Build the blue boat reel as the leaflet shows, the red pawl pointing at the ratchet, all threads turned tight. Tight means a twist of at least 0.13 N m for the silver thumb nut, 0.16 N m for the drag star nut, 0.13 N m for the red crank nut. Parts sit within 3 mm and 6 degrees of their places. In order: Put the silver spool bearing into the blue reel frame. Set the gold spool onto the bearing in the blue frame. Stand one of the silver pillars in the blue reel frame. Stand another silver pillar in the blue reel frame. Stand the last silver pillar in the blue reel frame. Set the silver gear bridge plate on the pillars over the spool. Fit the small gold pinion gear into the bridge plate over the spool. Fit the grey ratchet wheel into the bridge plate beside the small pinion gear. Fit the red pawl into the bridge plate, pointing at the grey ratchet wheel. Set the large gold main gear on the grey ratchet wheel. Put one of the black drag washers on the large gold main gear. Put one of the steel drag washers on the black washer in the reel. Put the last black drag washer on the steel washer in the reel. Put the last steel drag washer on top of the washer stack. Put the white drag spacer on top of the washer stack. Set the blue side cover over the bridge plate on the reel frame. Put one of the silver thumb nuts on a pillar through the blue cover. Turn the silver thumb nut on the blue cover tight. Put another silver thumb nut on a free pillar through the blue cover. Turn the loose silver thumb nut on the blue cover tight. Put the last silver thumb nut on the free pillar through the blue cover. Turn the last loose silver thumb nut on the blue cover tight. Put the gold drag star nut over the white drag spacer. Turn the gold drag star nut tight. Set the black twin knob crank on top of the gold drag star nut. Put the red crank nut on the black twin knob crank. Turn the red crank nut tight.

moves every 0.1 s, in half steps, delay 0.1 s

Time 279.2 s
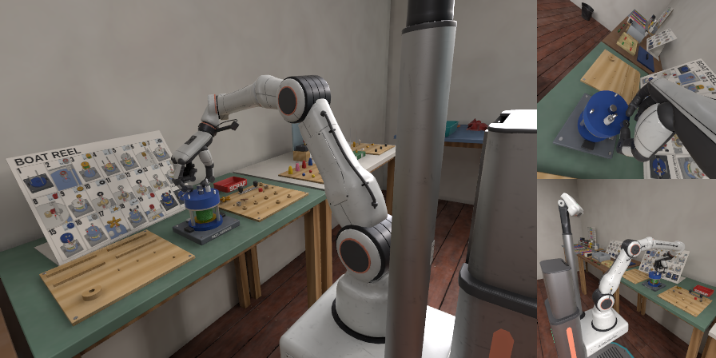C517 R437577477500600499423499436016t523538656i525589656m509562605r486557594l470555584e524506421

R534498502t503508498
R536498529t501504499
R523500541t499500500
R499500530t498498500
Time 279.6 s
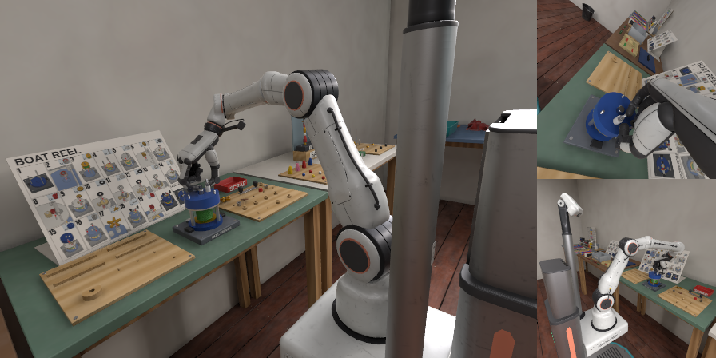C517 R443577479499600499423499436009t527546654i525589656m509562605r486557594l470555584e526507422

R483500520t498498501
R482500530
R490502530i499495499
R480500517
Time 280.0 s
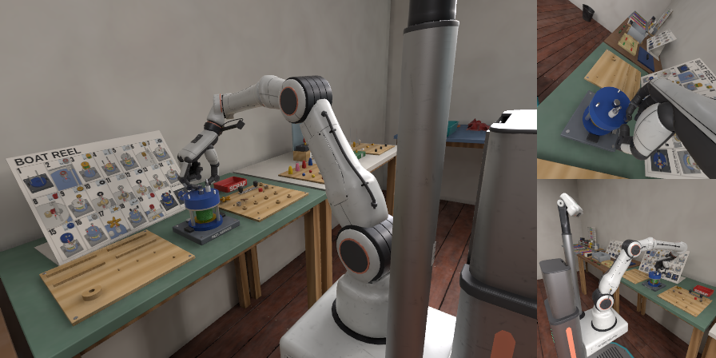C517 R440577483500600499423499436014t524544655i524595658m509562605r486557594l470555584e522510427

R465498496i501492498
R467498472
R480498462i500500499
R506498471i500502500
